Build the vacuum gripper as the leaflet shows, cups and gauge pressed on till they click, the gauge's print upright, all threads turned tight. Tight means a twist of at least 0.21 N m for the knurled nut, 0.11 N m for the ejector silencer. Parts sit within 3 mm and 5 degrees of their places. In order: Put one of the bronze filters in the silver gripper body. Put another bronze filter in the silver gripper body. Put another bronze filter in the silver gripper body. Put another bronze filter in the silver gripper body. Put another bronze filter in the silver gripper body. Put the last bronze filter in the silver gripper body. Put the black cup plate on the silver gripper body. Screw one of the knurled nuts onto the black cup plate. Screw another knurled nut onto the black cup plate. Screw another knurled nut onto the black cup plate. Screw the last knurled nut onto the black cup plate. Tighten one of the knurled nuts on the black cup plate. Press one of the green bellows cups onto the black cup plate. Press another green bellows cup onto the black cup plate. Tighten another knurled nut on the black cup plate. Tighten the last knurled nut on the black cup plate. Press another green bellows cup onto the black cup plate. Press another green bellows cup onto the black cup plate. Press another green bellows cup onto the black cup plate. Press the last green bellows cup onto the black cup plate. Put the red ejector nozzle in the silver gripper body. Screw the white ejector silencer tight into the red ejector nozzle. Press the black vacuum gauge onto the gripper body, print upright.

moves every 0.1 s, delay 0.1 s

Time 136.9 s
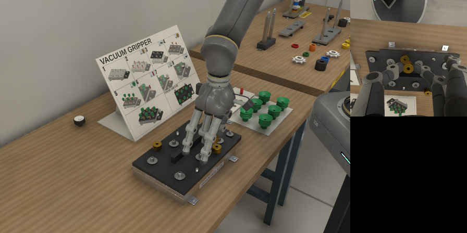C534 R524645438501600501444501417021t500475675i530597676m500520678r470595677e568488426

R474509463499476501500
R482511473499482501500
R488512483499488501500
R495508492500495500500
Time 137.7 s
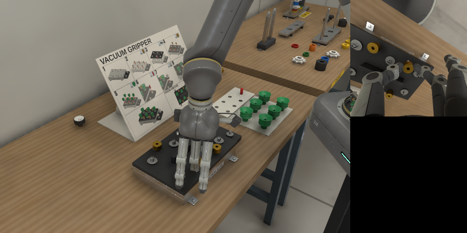C534 R513651422500600500478500402021t500475675i530597676m500520678r470595676e557493423

hold
R500500500
R500502500499500501500
R500504500
R500505501
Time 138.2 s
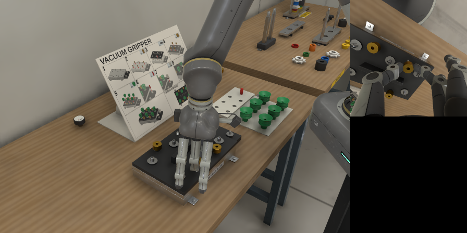C534 R513651422500600499478499402021t500475675i530597676m500520678r470595676e557493423

R500505500
R500504500
R500504500
R500505500
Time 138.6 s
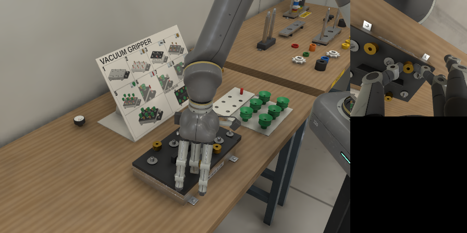C534 R513653423499600499478499402021t500475675i530597676m500520678r470595676e555495424

R500504500
R500500500
hold
hold
hold
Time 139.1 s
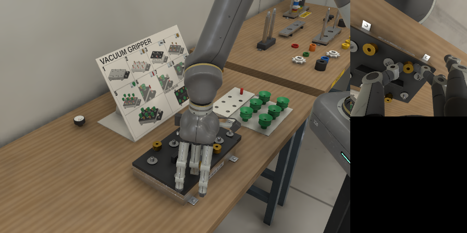C534 R513654423499600499478499402021t500475675i530597676m500520678r470595676e554495424

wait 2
Rt500513496i500499500m500481493
R500500500500499500500t500506498m500491497
Rt500499500i500501500m500501500
Rt500498500i500501500m500502500
R500499499501500499500m500501500
R502498500501501499500
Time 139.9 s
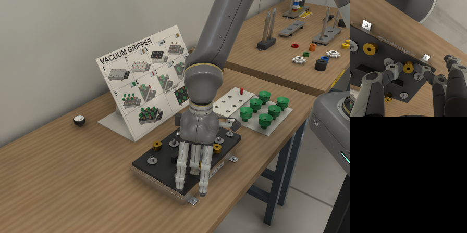C534 R513654423499600499479499402024t500474676i530598675m500522678r470595677e554495424

R512499507
R520499512
R506500507t500502500m500496499
R484500500m500494498
